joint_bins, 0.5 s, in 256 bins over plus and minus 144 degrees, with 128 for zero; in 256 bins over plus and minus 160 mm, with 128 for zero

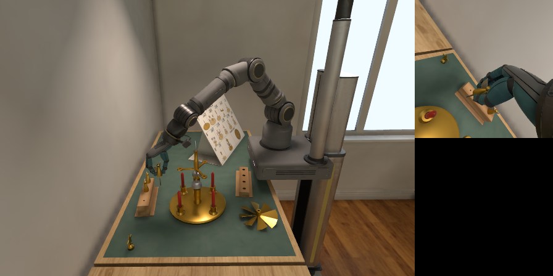R joints -31 36 6 83 -33 30 46, 545 306 979, 0 0 -100, 97 23 0, 14, tips 13 24 105, 20 50 106, 5 51 106. Torso joints 573. Base. Camera 364 1015 1414, 1 -92 -40, -100 -1 -1

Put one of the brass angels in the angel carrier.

113 120 122 134 124 144 154 0 128 128 128 128 128 128 128 128 128 128 128 128 128
